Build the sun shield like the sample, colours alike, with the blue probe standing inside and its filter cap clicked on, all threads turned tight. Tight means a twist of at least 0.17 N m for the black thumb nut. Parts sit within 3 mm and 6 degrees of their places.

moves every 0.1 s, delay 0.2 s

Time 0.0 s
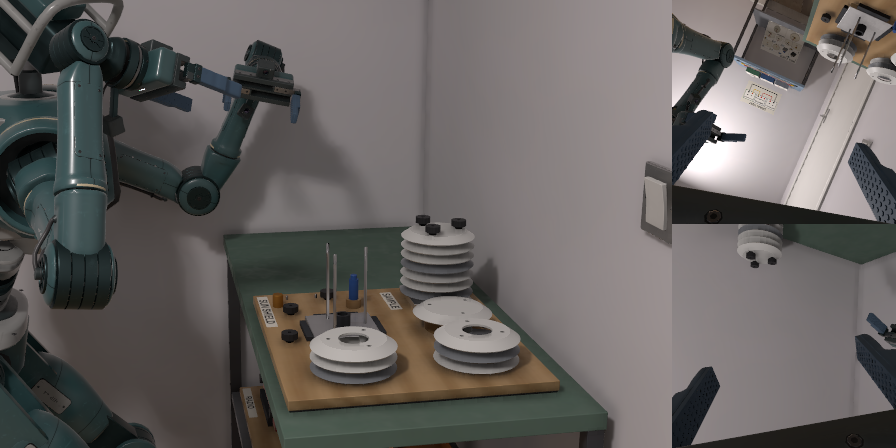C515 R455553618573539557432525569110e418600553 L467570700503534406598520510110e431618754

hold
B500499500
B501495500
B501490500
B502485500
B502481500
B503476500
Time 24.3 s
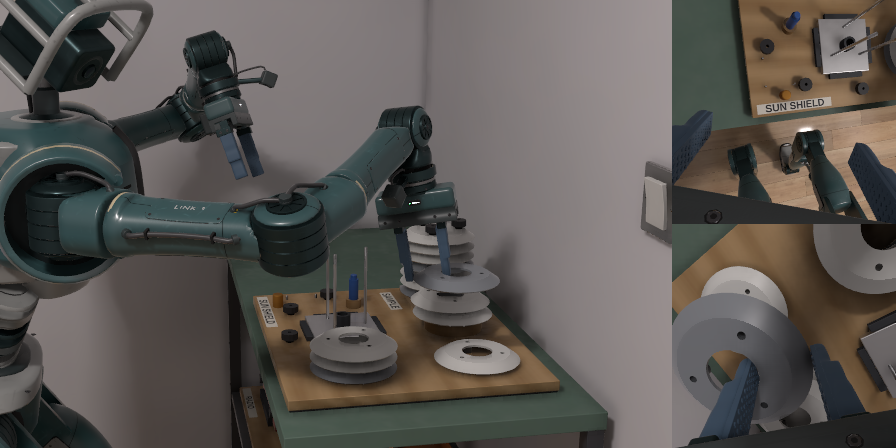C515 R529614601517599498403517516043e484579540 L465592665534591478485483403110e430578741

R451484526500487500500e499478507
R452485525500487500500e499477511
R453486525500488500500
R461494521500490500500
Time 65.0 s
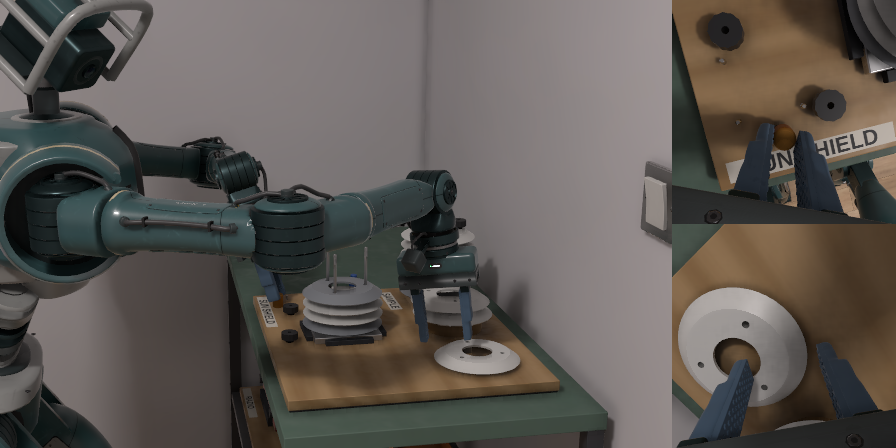C515 R540638593513599497404513526052e484583539 L476641653530595491473500404016e441600729

L501497500
L501491500
L500487500
L499486500
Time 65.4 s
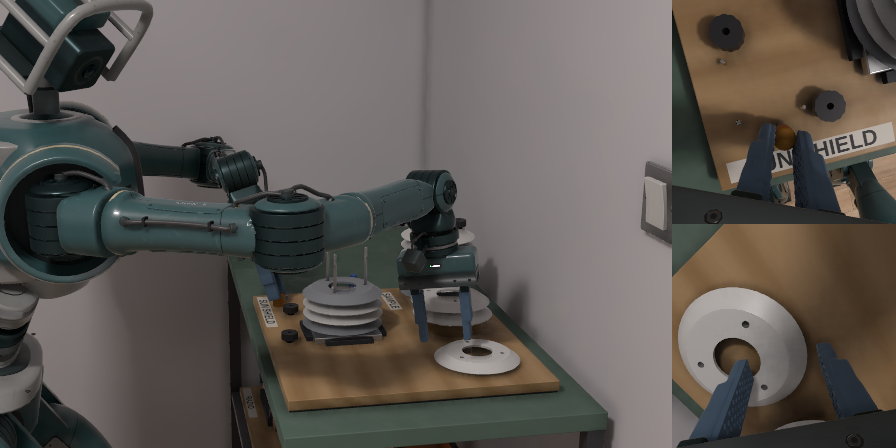C515 R540638593513599497404513526052e484583539 L477640653531595491473500404016e441600729

L500489500
L500494500
hold
hold
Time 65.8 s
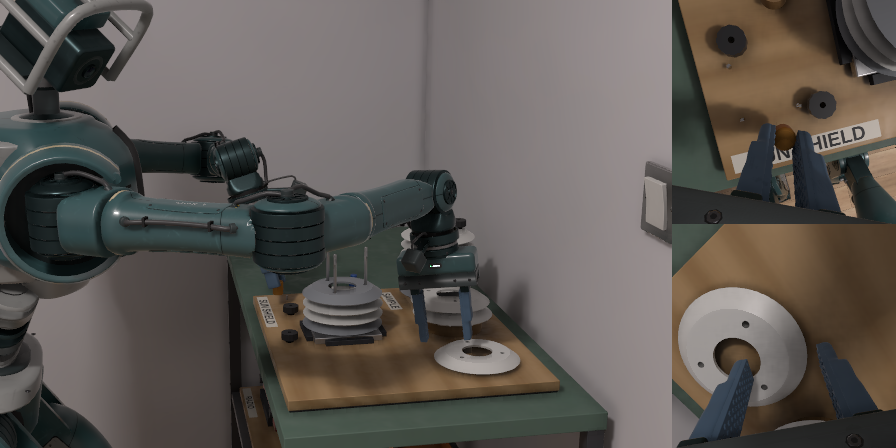C515 R540638593513599497404513526052e484583539 L477635653530595491473500404016e442597729

hold
L507497500500504500500
L515494500500508500500
L527490500500515500500
L538486500501520500500
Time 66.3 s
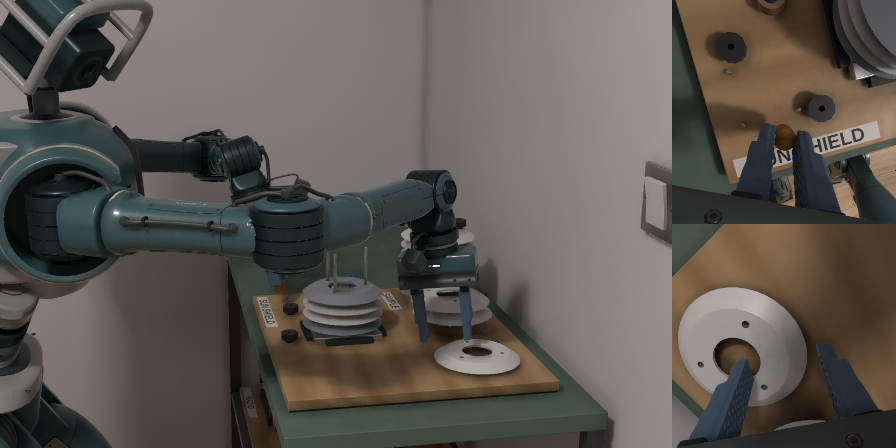C515 R540638593513599497404513526052e484583539 L479633653530595490468500405016e442596729

L547481501501525500500
L550480500500527500500
L544485500499524499500
L535492500500519499500
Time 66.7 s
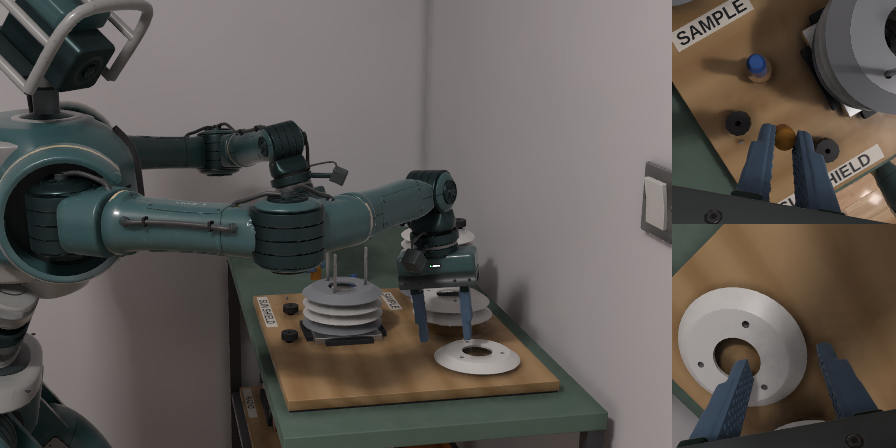C515 R540638593513599497404513526052e484583539 L495627653525595483442500418016e445593727

L522499501500512499500
L511502500500507499500
L503503500
hold
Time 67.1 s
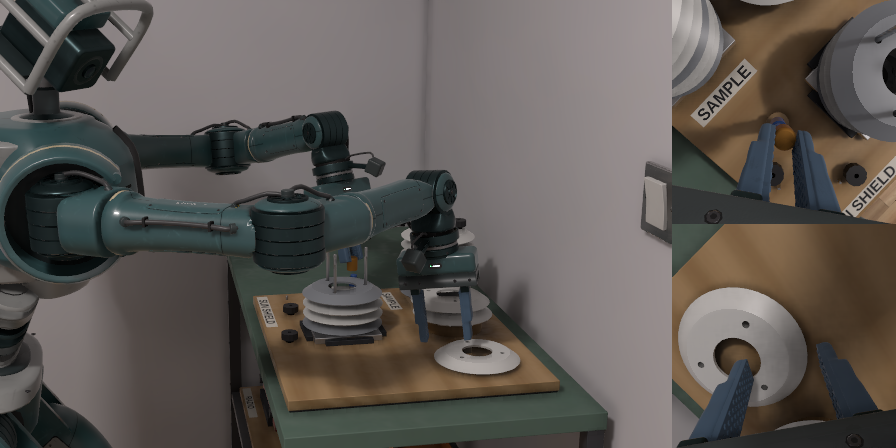C515 R540638593513599497404513526052e484583539 L508625653521595477424500435016e449591721

hold
hold
L500501500
L500502501
L500504501500500501500
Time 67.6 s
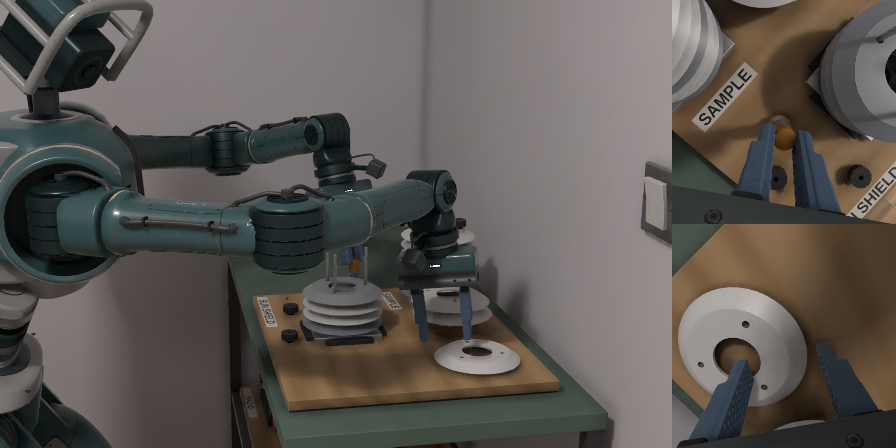C515 R540638593513599497404513526052e484583539 L508625653521595476423501436016e449592721

L499505500
L499505500
L500505500
L500505500
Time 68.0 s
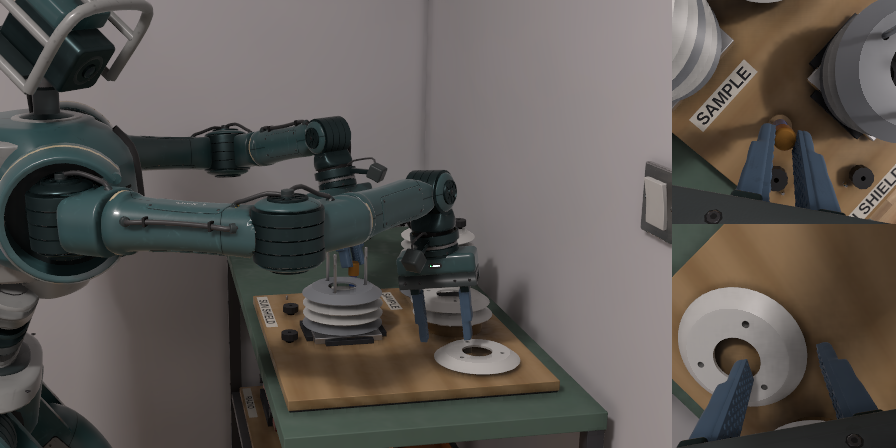C515 R540638593513599497404513526052e484583539 L508627653520595476423500436016e449593721

L500505500
L500505500
L500506500
L500507501
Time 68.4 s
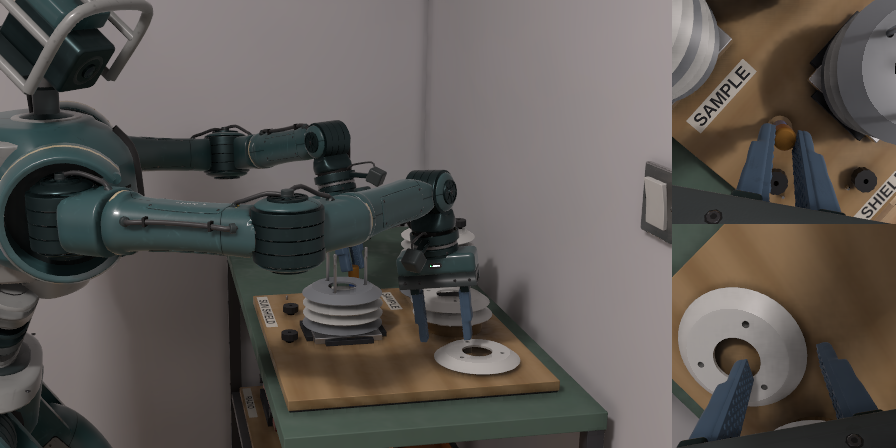C515 R540638593513599497404513526052e484583539 L508628653520595476423500436016e449594721

hold
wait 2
L501500500500500500500
hold
L501501500
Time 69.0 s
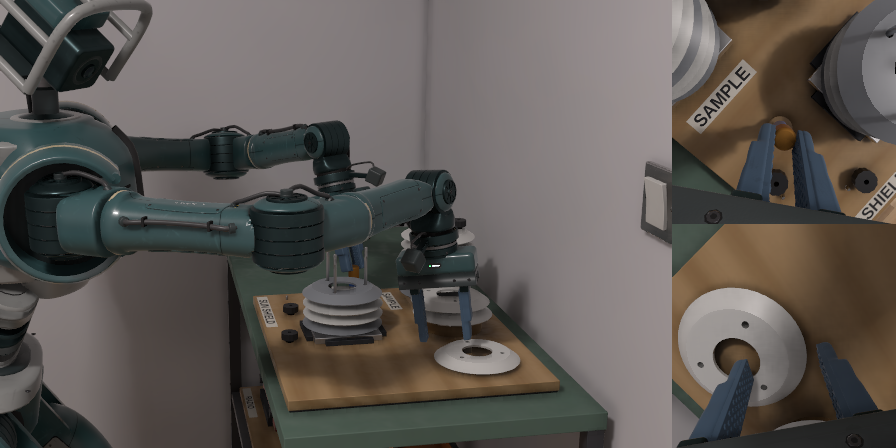C515 R540638593513599497404513526052e484583539 L508628653521595476423501436016e449594721

hold
hold
L500500500
hold
hold
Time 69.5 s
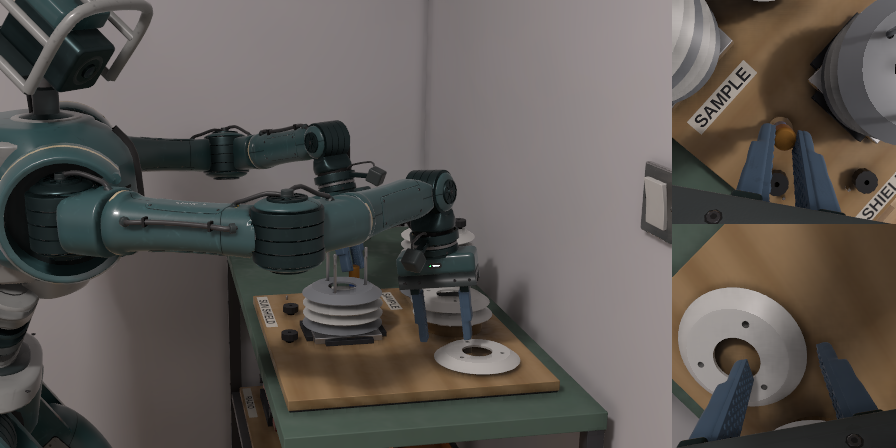C515 R540638593513599497404513526052e484583539 L508628653521595476423501436016e449594721

hold
L500500500500500500510
L500500500500500500507
hold
hold
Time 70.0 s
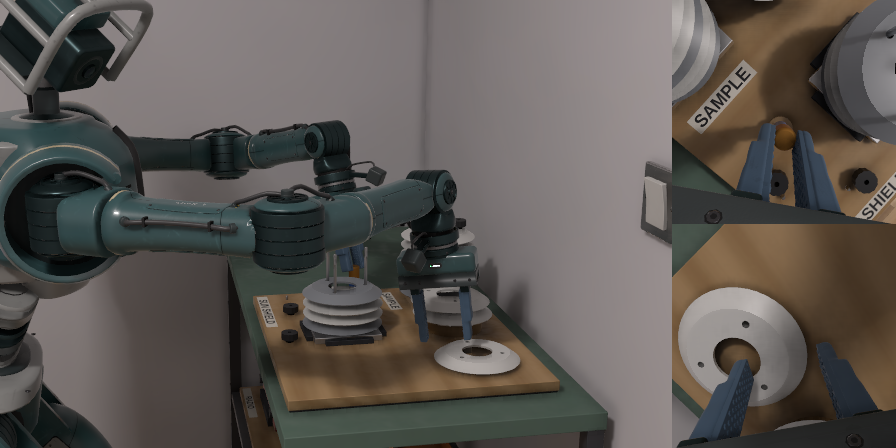C515 R540638593513599497404513526052e484583539 L508628653521595476423500436021e449594721

L500500500501500501500
L500500500506499506500
L500498500513499511500
L500494500516500513500
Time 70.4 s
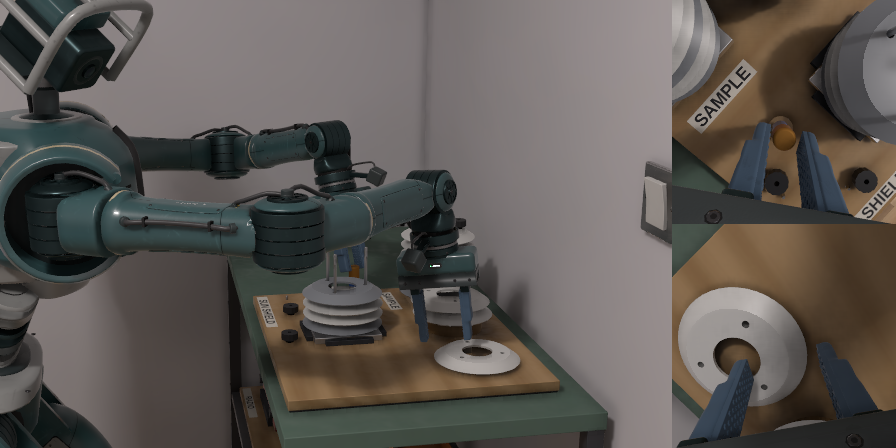C515 R540638594513599497404513526052e484583539 L508628653519595477424500436023e449594721

L500490500516500514500
L500493501510500509500
L500497500504500503485
hold
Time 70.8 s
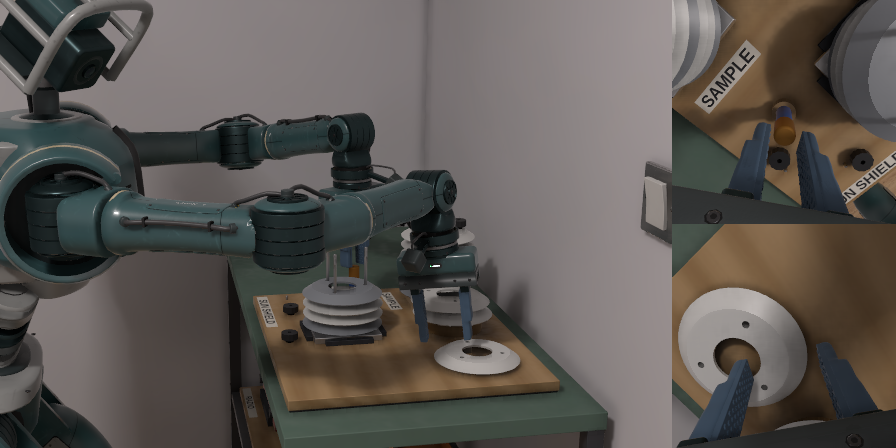C515 R540638593513599497404513526052e484583539 L508625653501600499424500435023e457585707

hold
hold
hold
L500502500
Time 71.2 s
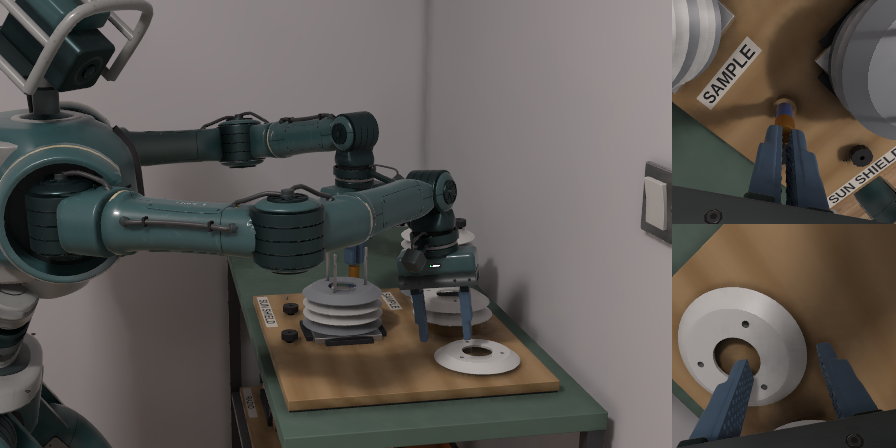C515 R540638593513599497404513526052e484583539 L508625653501600500424501435006e457585706

L500504500
L500507500
L500508500
L500510500
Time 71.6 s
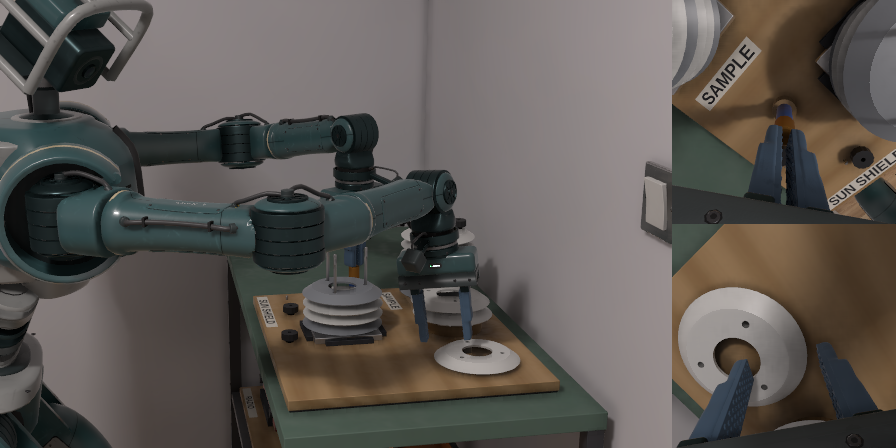C515 R540638593513599497404513526052e484583539 L508626653501600500424501435006e457586706

L500514500
L500516501
L500517501
hold
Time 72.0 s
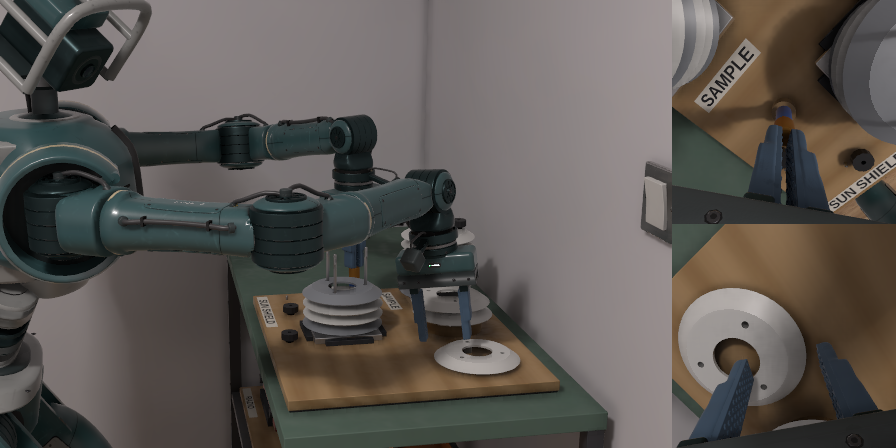C515 R540638593513599497404513526052e484583539 L508627653502600499424501435006e457587707

L500517501
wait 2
L500512502
L500507502
L501502501
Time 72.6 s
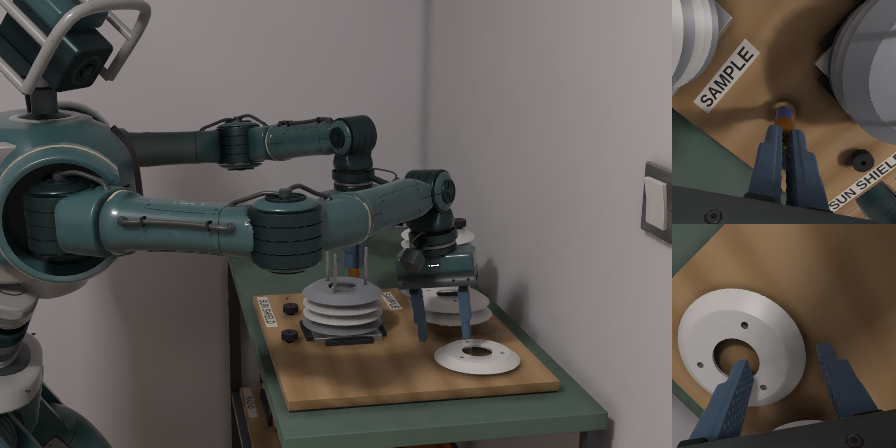C515 R540638593513599497404513526052e484583539 L508627653502600499424501435006e457587707

L500497500501500501522
L500497500
hold
hold
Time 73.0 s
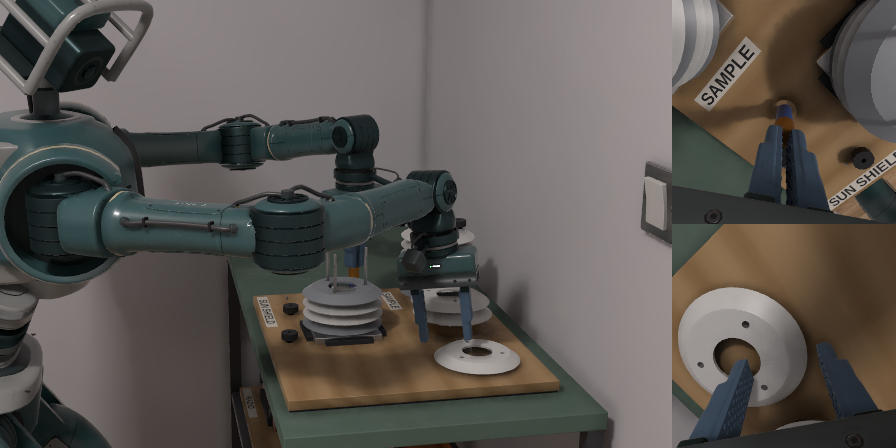C515 R540638593513599497404513526052e484583539 L508626653500600500424500435015e457586706

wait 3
L500500500
hold
hold
L500502500
L500504500
L500506500499500500500
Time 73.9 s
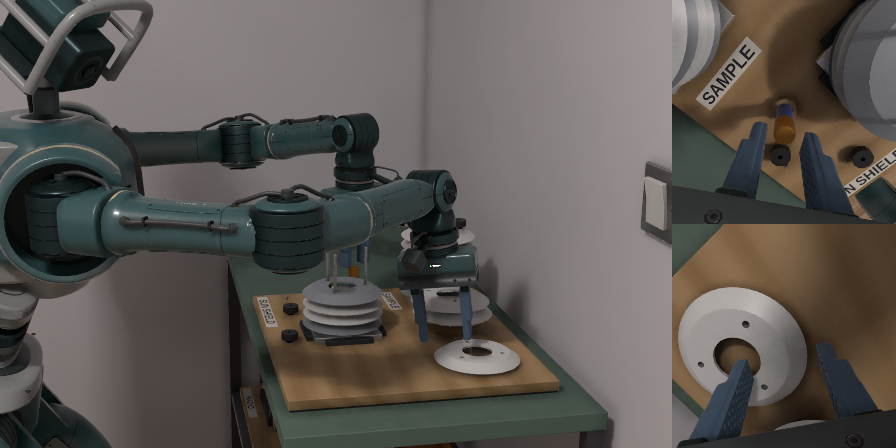C515 R540638593513599497404513526052e484583539 L508626653501600500424501435028e457586706

L500505500
L500503500
hold
L500501500500500500472
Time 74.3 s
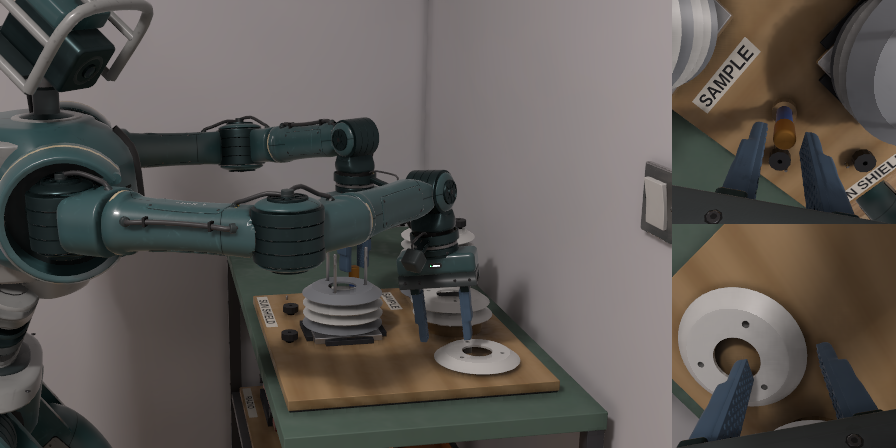C515 R540638594513599497404513526052e484583539 L508628653501600499424500435028e457587707

hold
hold
hold
hold
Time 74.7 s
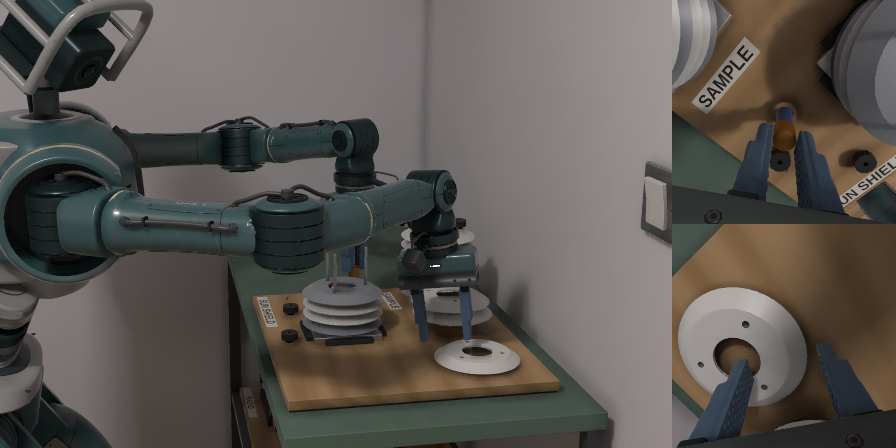C515 R540638593513599497404513526052e484583539 L508628653501600499424500435017e457587707

hold
L500499500
L500494500
L500488500
L500486500
L501486500
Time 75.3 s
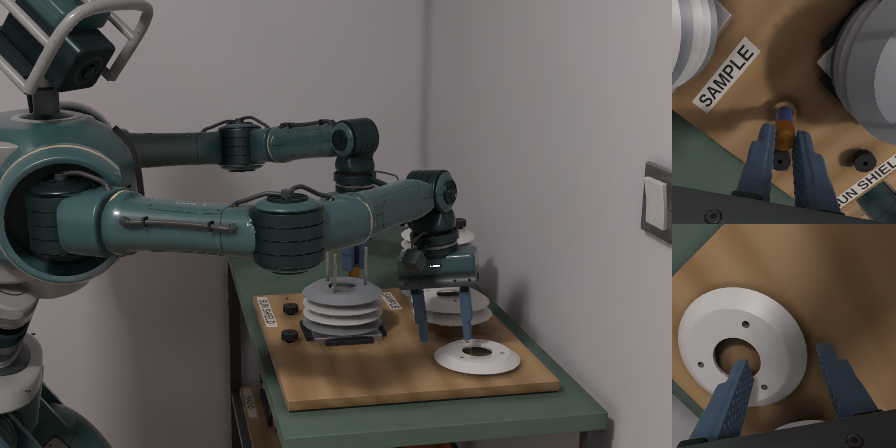C515 R540638593513599497404513526052e484583539 L508627653500600499424500435016e457586706

L501491500
hold
hold
L500491500e501491498
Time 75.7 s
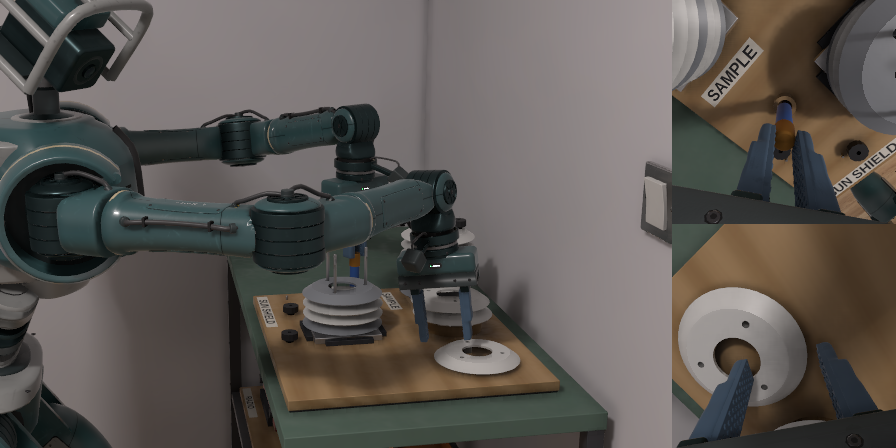C515 R540638593513599497404513526052e484583539 L508622653500600499424500435016e457584706

L500480499e501479497
L499466495e500470495
L498461489e501466489
L495472473e504471479
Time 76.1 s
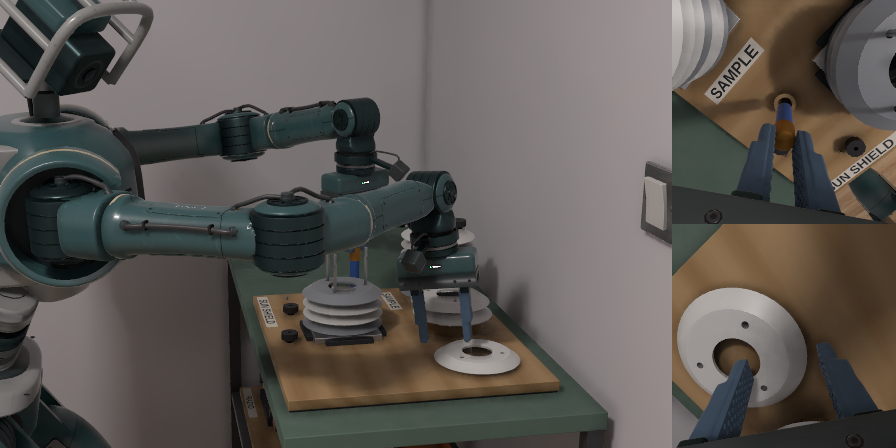C515 R540638593513599497404513526052e484583539 L508618653500600499424500435016e457581706

L493486457501500500500e507483469
L492498448e509494463
L492504449e508500464
L493505461e506500471
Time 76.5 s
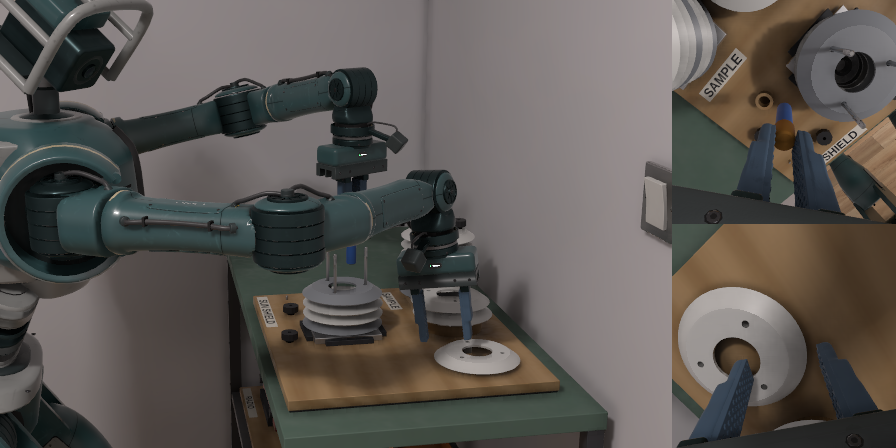C515 R540638593513599497404513526052e484583539 L506606639501600500424501435016e459569693

L495504473e503499480
L498502487500500500500e501500490
hold
hold
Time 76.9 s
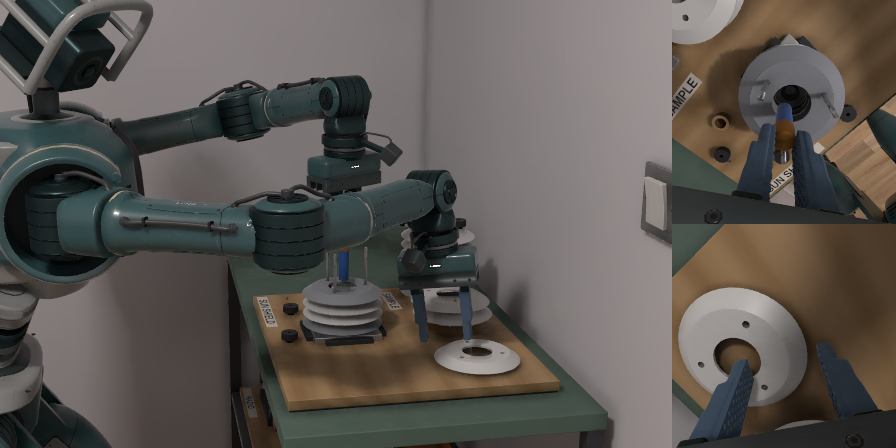C515 R540638593513599497404513526052e484583539 L503608625501600500424501435016e461569685

hold
hold
L500505500
L500511500
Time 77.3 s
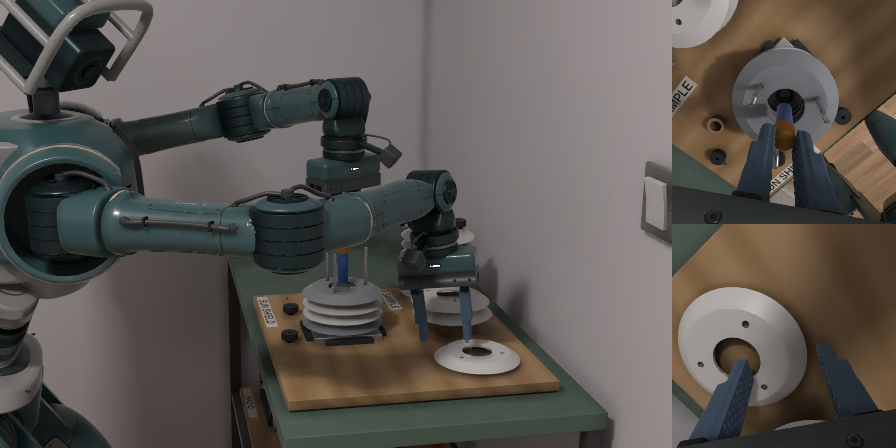C515 R540638594513599497404513526052e484583539 L503608624501600500424501435016e461569684

L500520500
L500525500
L499523501
L499516501
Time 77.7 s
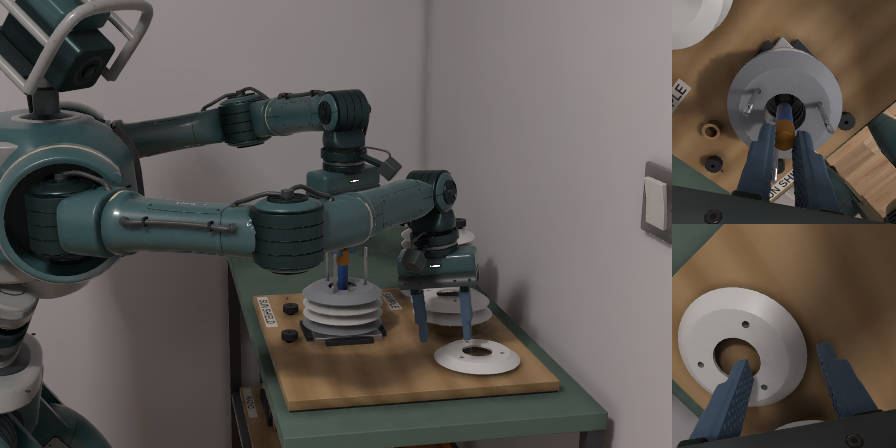C515 R540638593513599497404513526052e484583539 L503616624501600501424501435016e462573685

L500508500
hold
hold
hold
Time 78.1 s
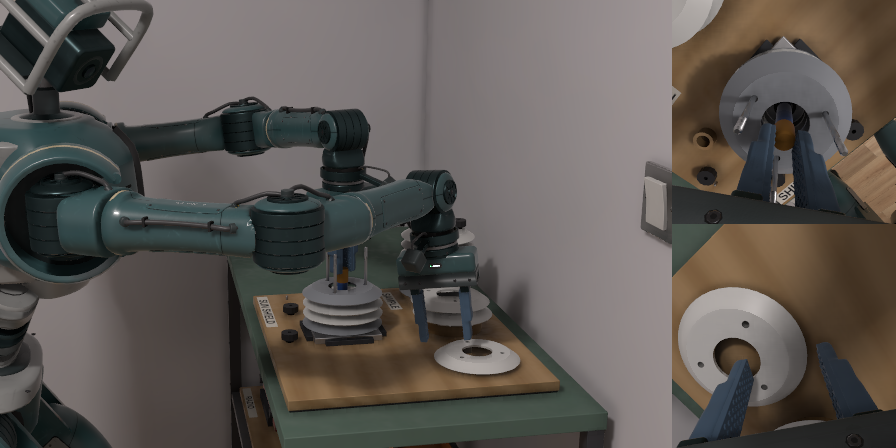C515 R540638593513599497404513526052e484583539 L503620624501600501424501435016e462576686

L500500500
L500502500
L500503500
L500505500
L500505500
L500506500
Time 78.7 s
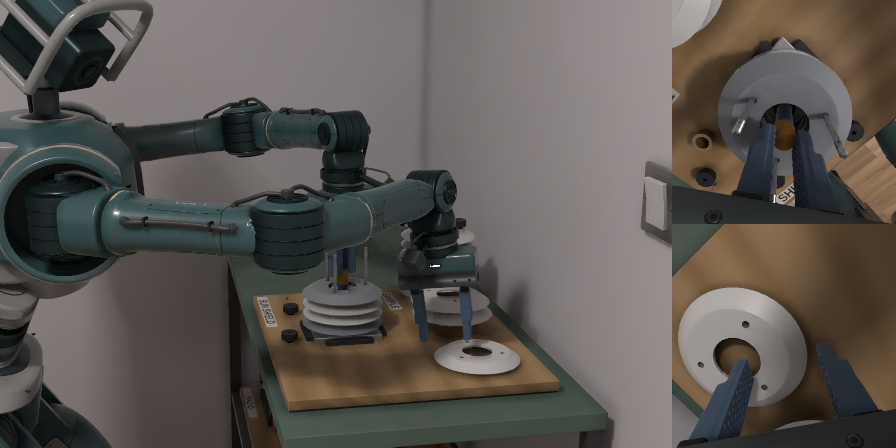C515 R540638593513599497404513526052e484583539 L503621624501600501424501435016e462576686

L500506500
L500506500
L500505500
L500504500
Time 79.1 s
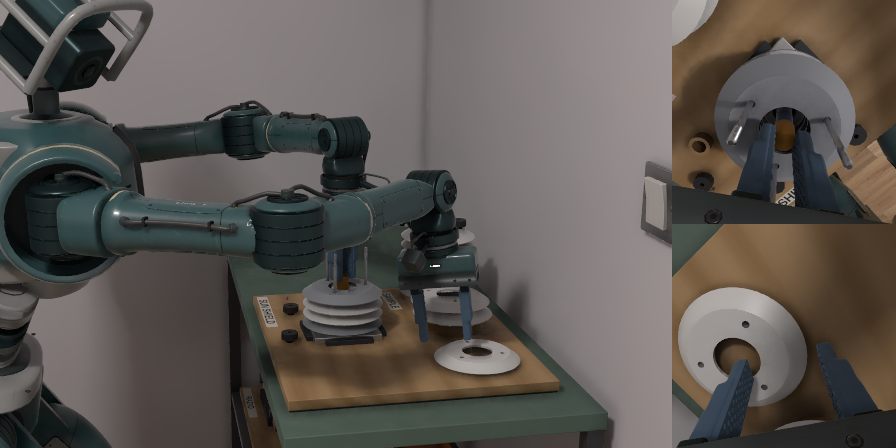C515 R540638593513599497404513526052e484583539 L503623624501600500424501435016e462577686

L500504500
L500503500
hold
hold
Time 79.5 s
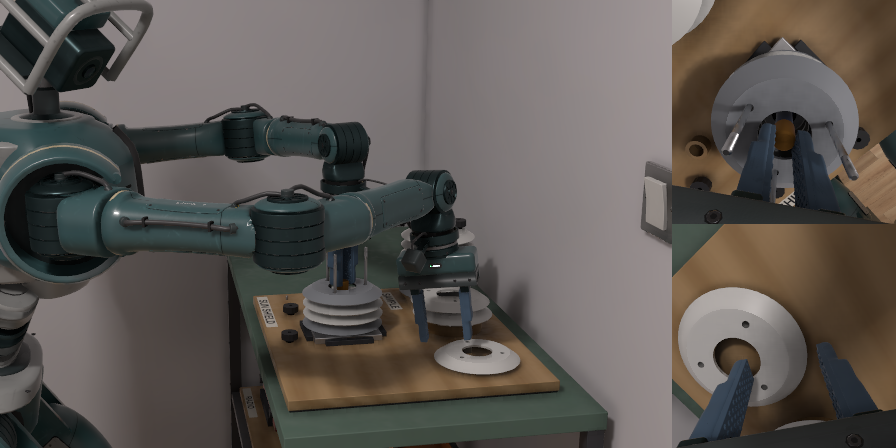C515 R540638593513599497404513526052e484583539 L503625624501600501424501435016e462579686

hold
L500500500499500500510
L500500500499500500506
hold
hold
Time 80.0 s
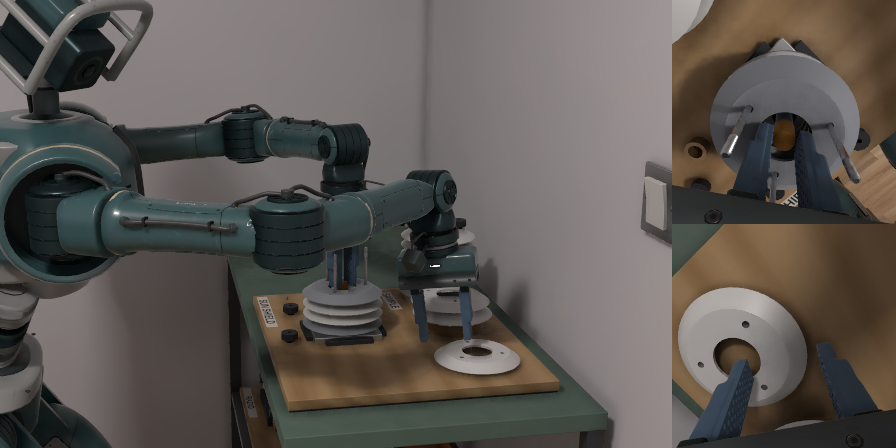C515 R540638593513599497404513526052e484583539 L503625624501600500424500435024e462579686

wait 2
R501503500 L500493500
R502507499 L500483500
R502511499 L499471501e499481497
R502513498 L497463504500499500500
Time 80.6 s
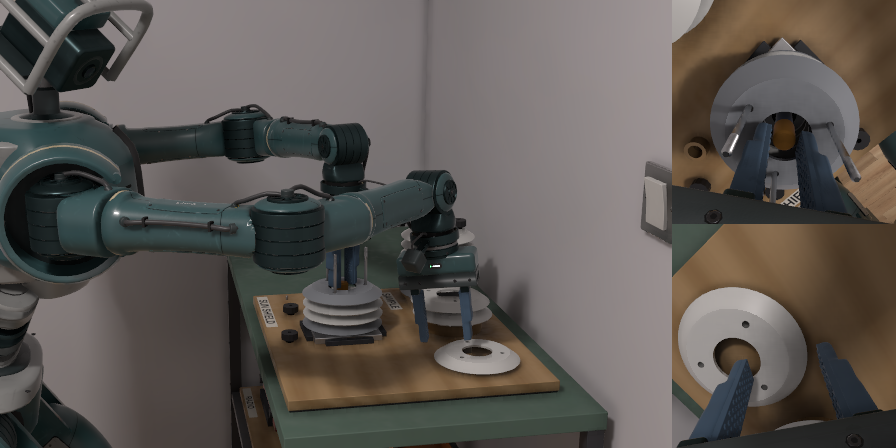C515 R540639593513599497404513526052e484583539 L503624624501600500424500435022e462577686

R502511499 L490464512500497498500
R501507500 L481471522500494495540
R500503501 L471478532499491492540
R500501500500500500475 L465481539498490491540
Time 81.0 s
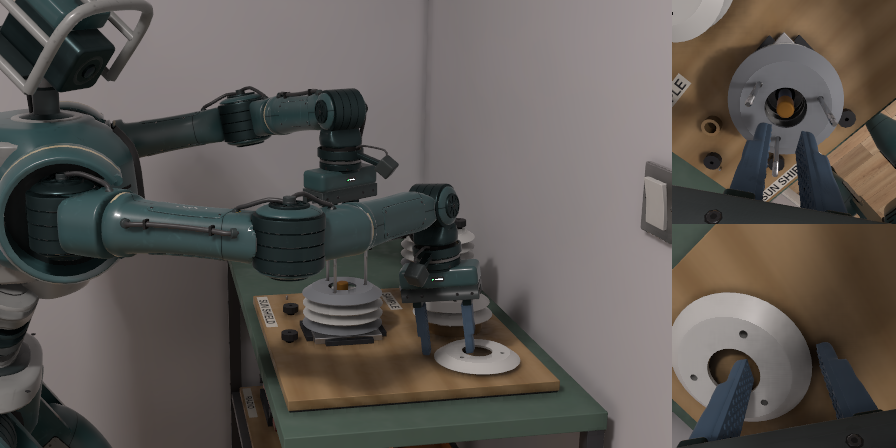C515 R541644593513599497404513526052e484585539 L500610627503600500426502433022e460569692

L464483541497489491540e475491555
R500499500 L465484540497489492540
R500490500 L464484538497490492540
R500481500 L465484538497490492540
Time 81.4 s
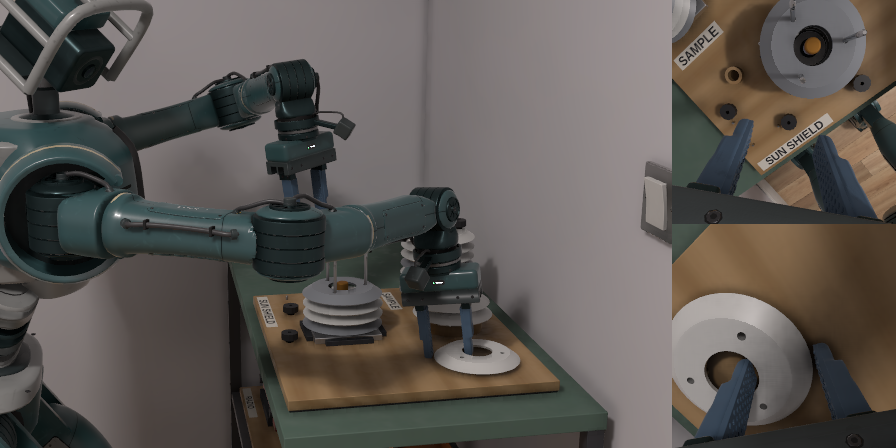C515 R541644593513599497404513526043e484585539 L486601643517599497437509423058e450566715

R500478500 L464483540497489492538
R500481500 L464484539497490493500
R500488500 L471487531497492494500
L481492521498495496500
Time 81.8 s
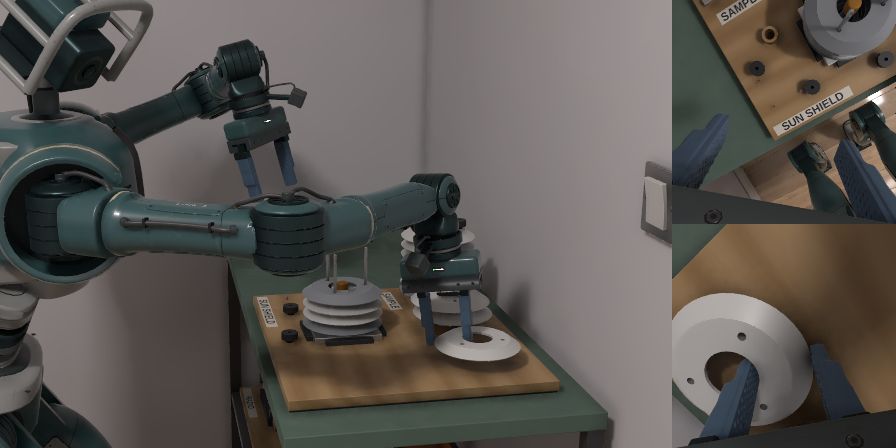C515 R541637593513599497404513526043e484582539 L472594660529596496451511414094e436565733

L492496510499497498500
hold
hold
hold
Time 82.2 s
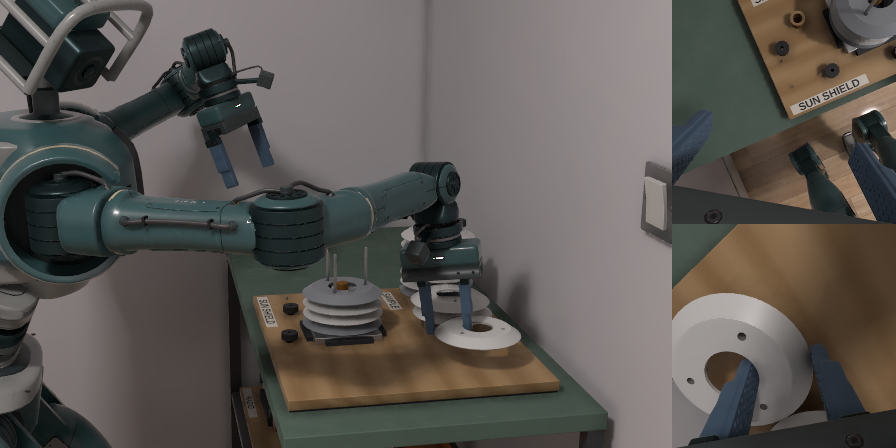C515 R541635593513599497404513526043e484582539 L465591667535594495457511411110e429565738

R500490500
R500479500
R497464502 L499500500
R490458505500498500500
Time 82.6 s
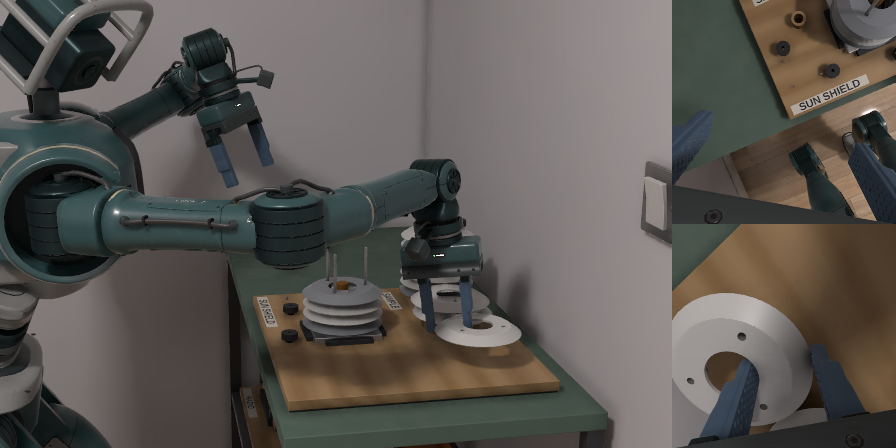C515 R541631593513599497404513526043e484580539 L465591667535594495457511410110e429565738

R479461511500495500500
R467471517499492500500 L500500500
R457479522499489501500
R451483526500487501500
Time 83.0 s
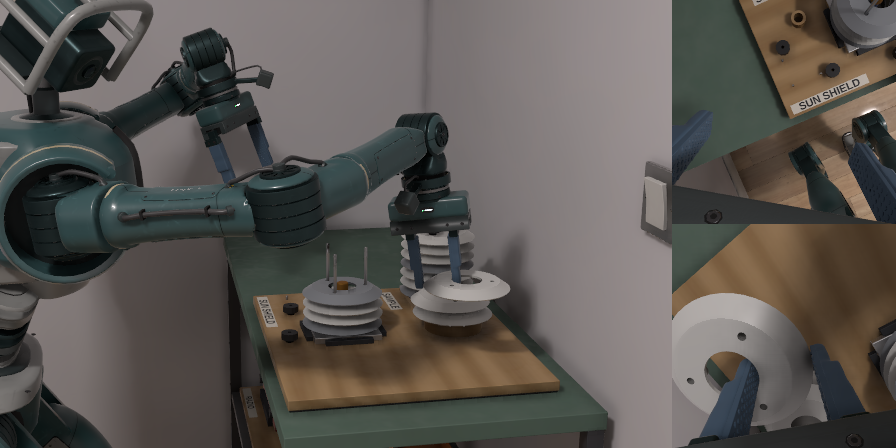C515 R533615598513599498403513520043e483573539 L465591667534594495457511410110e429565738

R448484528500487501500
R448485528500487501500e500488507
R450486527500487500500
R452488526500487500500
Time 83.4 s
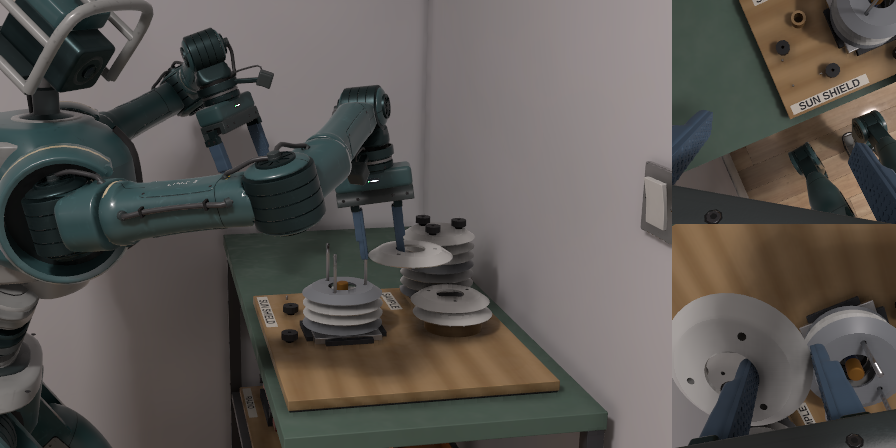C515 R512608610512599500401512501043e483569540 L465591667534594495457511410110e429565738

R459495522500489501500
R469503517500492501500
R481509510501495500500
R492511504
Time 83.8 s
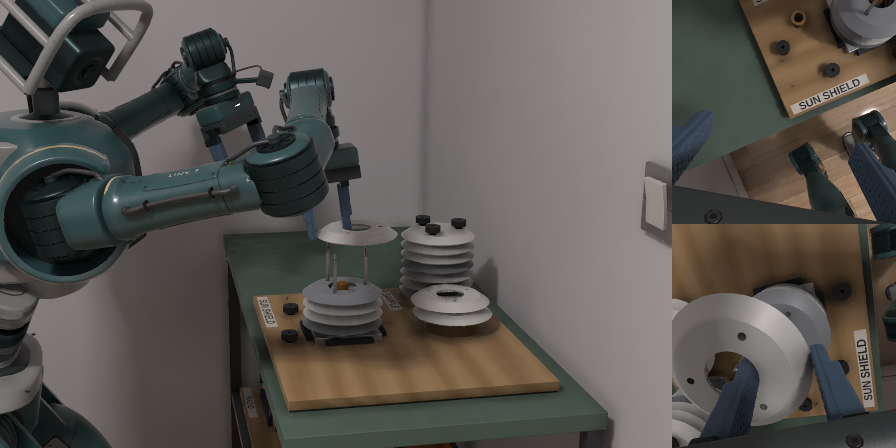C515 R495606619512599502402512485043e484566546 L465591667534594495457511410110e429565738

R499508501
R500503500
R500500500
hold
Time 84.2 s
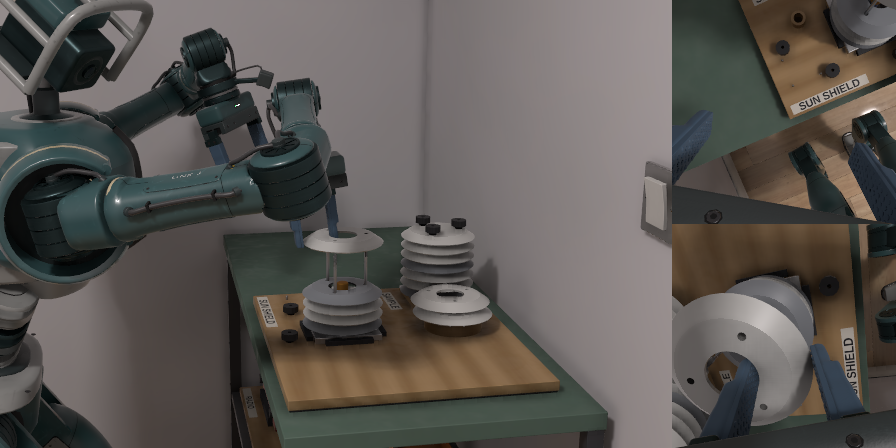C515 R493609621512599503402513484043e485568546 L465591667534594495457511410110e429565738

hold
hold
hold
R501499500
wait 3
R500501500
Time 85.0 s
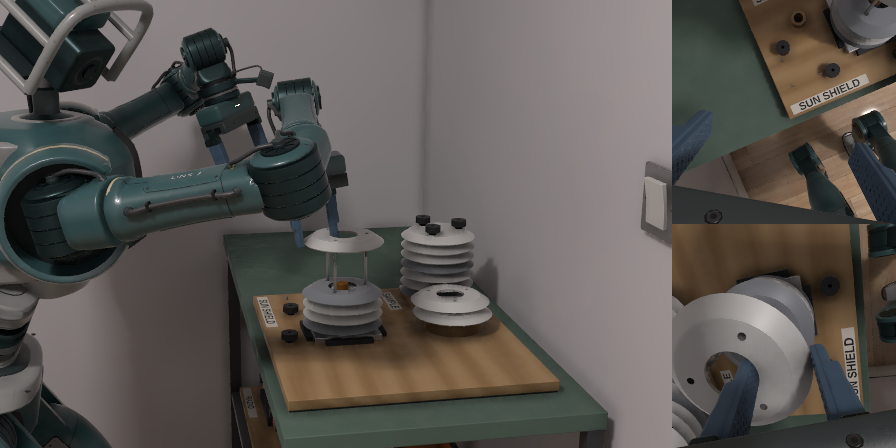C515 R493609621512599503402513484043e485568546 L465591667535594495457511410110e429565738

R500503500
R499505500
R499505500500500501500
R500506500
R500506500
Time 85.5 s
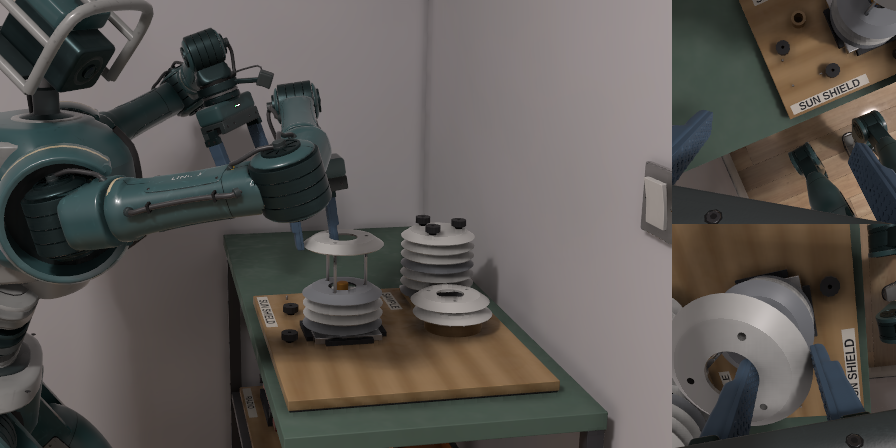C515 R493610621512599503402513484043e485568546 L465591667535594495457511410110e429565738

R500506500
R500505500
R500505500
R500505500
